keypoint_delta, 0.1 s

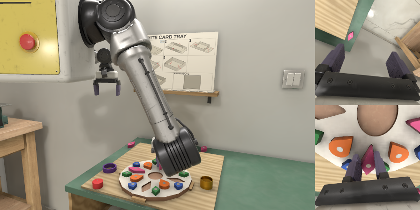R 28 395 824, 0 100 0, -100 0 5, 29. L -243 124 1010, 0 100 0, -100 0 6, 94. Base. Camera 1290, 0 18 98, 100 -1 0

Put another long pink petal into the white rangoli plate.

R500504500471500501529500499
